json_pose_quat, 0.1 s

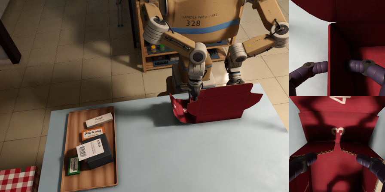R 436 -132 82, 1 0 -100, -100 2 -1, 63, tips 0 -40 141, 0 40 141. L 472 97 36, 71 -1 -71, -2 -100 0, 23, tips 0 23 129, 0 -17 128. Base. Camera 1178 -392 1054, -65 2 -76, 11 99 -7
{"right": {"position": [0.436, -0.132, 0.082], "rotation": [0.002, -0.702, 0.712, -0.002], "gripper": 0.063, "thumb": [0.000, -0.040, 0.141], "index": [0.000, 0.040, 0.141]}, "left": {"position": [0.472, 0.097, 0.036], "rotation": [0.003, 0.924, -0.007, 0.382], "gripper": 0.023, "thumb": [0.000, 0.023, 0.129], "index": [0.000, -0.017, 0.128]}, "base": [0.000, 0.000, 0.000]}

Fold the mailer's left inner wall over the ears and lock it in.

{"right": {"position": [0.435, -0.133, 0.073], "rotation": [-0.002, -0.702, 0.712, 0.000], "gripper": 0.078, "thumb": [0.000, -0.047, 0.142], "index": [0.000, 0.046, 0.143]}, "left": {"position": [0.473, 0.099, 0.035], "rotation": [0.001, 0.924, -0.008, 0.381], "gripper": 0.007, "thumb": [0.000, 0.016, 0.125], "index": [0.000, -0.011, 0.124]}}
